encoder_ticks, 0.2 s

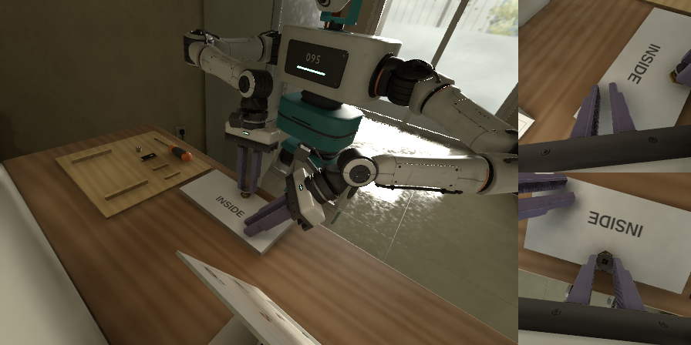R joints 89 7 -94 93 -96 79 73, 424 67 49, 10 12 -99, 24 -97 -10, 27. L joints 62 67 -79 119 -117 38 14, 502 172 34, 51 -48 -71, -69 -73 0, 16. Torso joints 304. Base. Camera 773 419 438, -61 -55 -57, -72 68 11
3064,2133,983,3112,957,2947,2880,27,2753,2810,1145,3402,720,2482,2208,16,304,0,0,2048

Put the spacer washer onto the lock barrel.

3062,2132,982,3108,956,2945,2878,22,2750,2805,1140,3398,716,2489,2210,16,303,0,0,2048
